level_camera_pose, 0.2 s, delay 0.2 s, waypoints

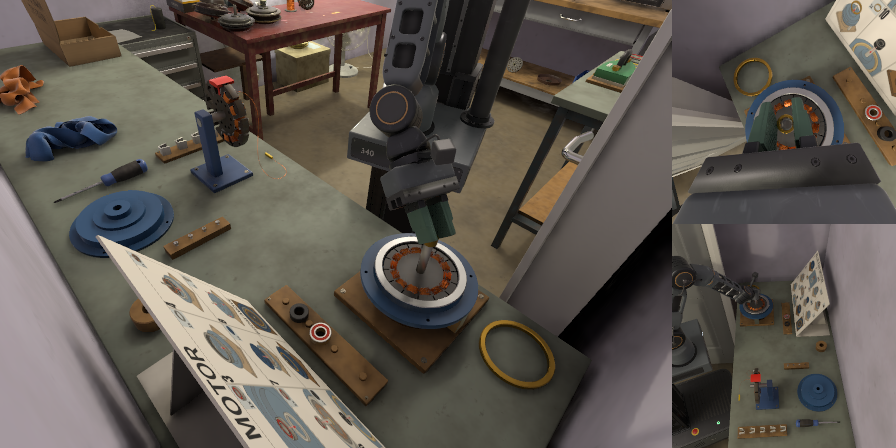R 167 374 391, 32 63 -71, -91 0 -42, 22. Base. Camera 547, 4 68 73, 100 -5 0
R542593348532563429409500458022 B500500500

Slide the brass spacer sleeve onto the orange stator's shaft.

R542595348532563429409501459000
